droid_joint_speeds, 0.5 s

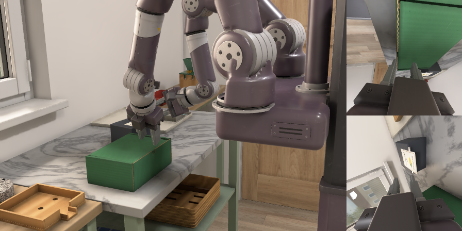R joints 9 46 35 113 -10 -79 94, 507 -224 136, 91 2 -42, -42 10 -90, 30. L joints -15 14 61 89 94 26 8, 399 -1 122, 17 -49 -85, 97 -6 22, 38. Torso joints 776. Base. Camera -186 1024 503, 43 -87 -26, -90 -44 -2

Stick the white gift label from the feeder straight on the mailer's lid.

[0.25, 0.32, 0.13, -0.29, -0.31, -0.40, -0.24, 0.68, -0.06, 0.48, -0.86, 0.09, -1.42, 0.03, 0.51, 0.62, 0.000, 0.000, 0.000, 0.000]
